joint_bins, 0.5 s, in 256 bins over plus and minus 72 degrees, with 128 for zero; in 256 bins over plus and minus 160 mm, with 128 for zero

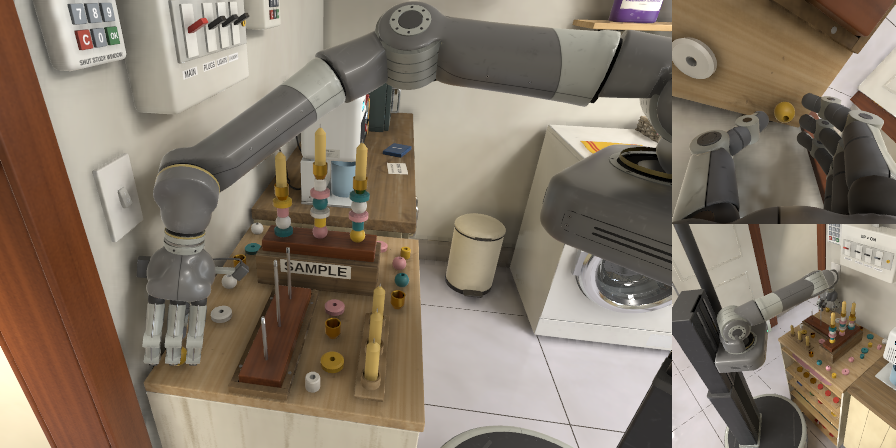R joints -23 81 51 64 -73 56 -91, 519 575 44, 0 23 -97, -87 48 12, 41, tips 0 -33 176, 30 31 178, 0 31 178, -30 31 178. Torso joints 891. Base. Camera -44 728 564, 65 -59 -48, -66 -75 2

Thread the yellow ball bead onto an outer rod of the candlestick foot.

127 131 127 125 129 128 126 71 128 128 128 128 128 128 128 128 128 128 128 128 128 128 128 128
